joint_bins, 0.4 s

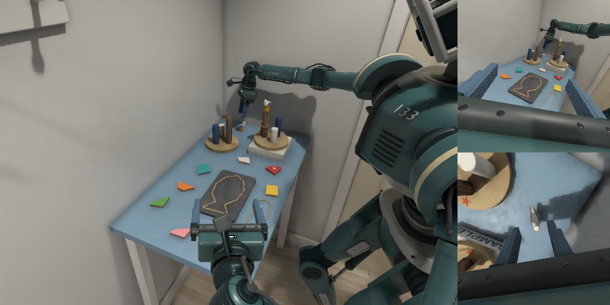R joints 52 64 -44 51 -103 81 -41, 485 -605 99, 15 6 -99, 37 -93 0, 43. L joints 14 35 1 105 -65 74 -64, 448 176 262, 20 -98 -7, -98 -20 -5, 110. Torso joints 404. Base. Camera 394 585 673, 11 -82 -56, -99 -14 2

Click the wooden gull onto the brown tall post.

126 122 126 118 128 121 116 92 128 128 128 128 128 128 128 255 128 128 128 128
